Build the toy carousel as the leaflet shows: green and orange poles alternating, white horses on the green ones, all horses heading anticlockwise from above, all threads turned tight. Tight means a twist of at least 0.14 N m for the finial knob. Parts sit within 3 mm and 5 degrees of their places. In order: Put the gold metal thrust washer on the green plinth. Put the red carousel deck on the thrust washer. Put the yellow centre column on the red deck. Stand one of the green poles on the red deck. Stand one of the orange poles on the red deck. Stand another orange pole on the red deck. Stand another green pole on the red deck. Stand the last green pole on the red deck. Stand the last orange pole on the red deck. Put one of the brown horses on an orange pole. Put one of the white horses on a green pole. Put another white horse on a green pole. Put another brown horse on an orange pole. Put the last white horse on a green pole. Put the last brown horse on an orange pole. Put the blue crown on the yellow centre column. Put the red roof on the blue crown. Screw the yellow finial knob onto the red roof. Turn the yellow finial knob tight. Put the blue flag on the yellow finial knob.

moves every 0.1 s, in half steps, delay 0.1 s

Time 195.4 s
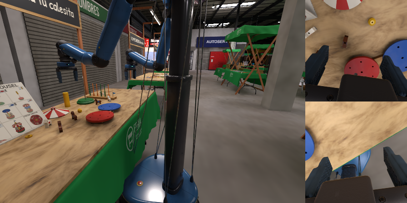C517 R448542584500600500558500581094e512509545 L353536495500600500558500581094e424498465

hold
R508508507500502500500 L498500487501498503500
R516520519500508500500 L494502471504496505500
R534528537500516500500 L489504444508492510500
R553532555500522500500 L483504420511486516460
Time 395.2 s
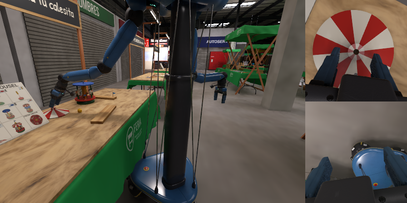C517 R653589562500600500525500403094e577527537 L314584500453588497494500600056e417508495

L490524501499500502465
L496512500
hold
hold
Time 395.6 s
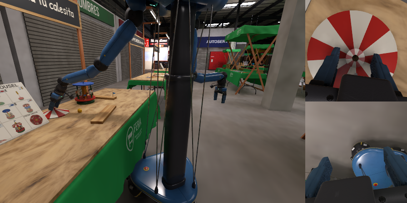C517 R653589562500600500525500403094e577527537 L312588500453588497494501600056e413505495

hold
hold
hold
hold
L500498500
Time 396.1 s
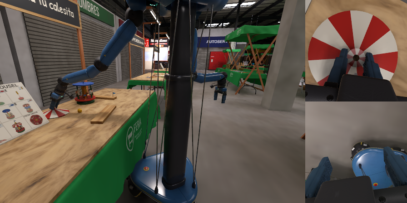C517 R653589562500600500525500403094e577527537 L312587500453588497494501600031e414505495

L501484503
L503462507
L508436521502504501500
L514416539502506501500
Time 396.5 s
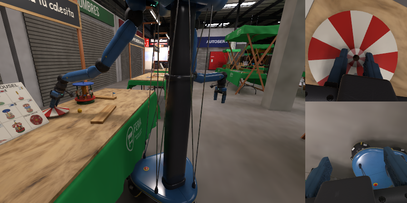C517 R653589562500600500525500403094e577527537 L313582501453588497495500600031e416507495

L520406552500508500500
L521404557499510502500
L524404561499512502500
L523404563500512500500
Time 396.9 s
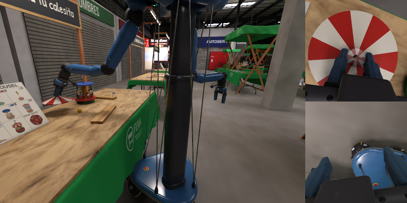C517 R653589562500600500525500403094e577527537 L318559515453588501503501600031e424513499

L525406564500512500500
L525406564500514500500
L525404567500516500500
L524406568500516500500
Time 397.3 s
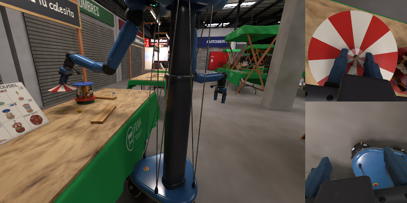C517 R653589562500600500525500403094e577527537 L323539529453588505513501599031e424512504

L526412574500516500500
L526420581500516500500
L526438593502516501500
L526456604502516501500
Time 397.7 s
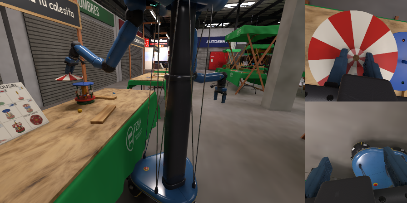C517 R653589562500600500525500403094e577527537 L329523547454588511525501597031e421508512

L527472610500514500500
L526484612500512500500
L522494602502510501500
L518502586503506499500
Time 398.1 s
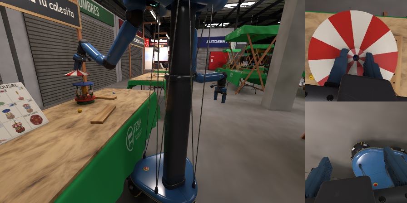C517 R653589562500600500525500403094e577527537 L334519571456588515534501594031e420503523

L514514558
L508518533500502500500
L504512512
hold
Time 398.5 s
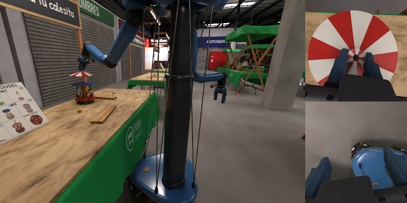C517 R653589562500600500525500403094e577527537 L336523580456589516535500594031e421502527

hold
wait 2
L500498500
L500500500
L501504498501500503500
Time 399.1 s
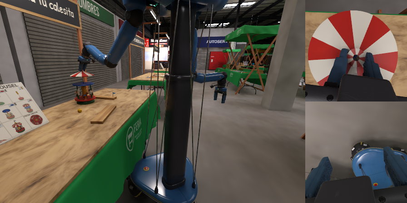C517 R653589562500600500525500403094e577527537 L336523580456589516535500594031e421502527

L502510497
L501514498
L500514500
L501514498
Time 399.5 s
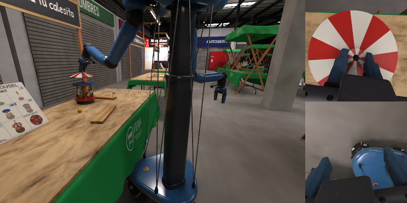C517 R653589562500600500525500403094e577527537 L336526579455588516535500594031e422503526

L501520498
L501532498
L501542498
L500546500
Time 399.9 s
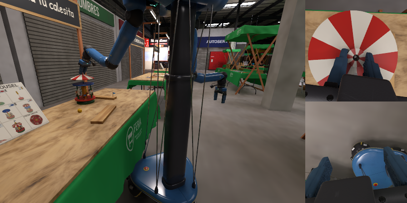C517 R653589562500600500525500403094e577527537 L336532579456588516535500594031e424505525

L500540500
L501528498
L501516498
hold
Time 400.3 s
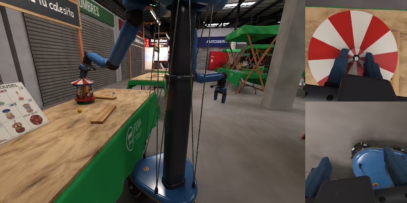C517 R653589562500600500525500403094e577527537 L336541579455588516535500594031e425506524

hold
L500502500500500500515
hold
hold
